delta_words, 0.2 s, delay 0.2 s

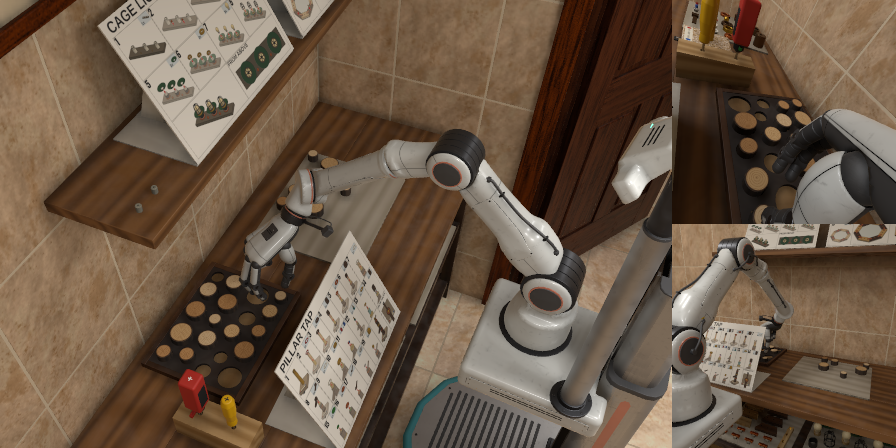R -152 1436 1086, 3 99 -15, -88 -4 -47, 44, tips 21 34 177, 34 99 179, 9 99 178, -14 57 87, -31 58 78. Base. Camera 1523, 1 74 67, 100 -1 0

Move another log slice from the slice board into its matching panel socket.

R right 31 up 4 away 98 tipaway 1 cw 9 tipleft 1t500500500r500500504l501498505 B500500500
